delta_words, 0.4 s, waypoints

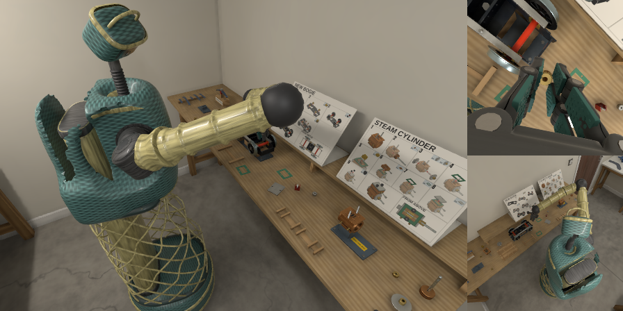R 126 692 1101, 25 95 20, 77 -8 -63, 16. Base. Camera 883, -2 60 80, 100 4 0

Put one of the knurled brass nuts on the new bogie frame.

R left 53 down 10 away 97 tipnear 10 ccw 12 tipleft 10 close 16 B500500500
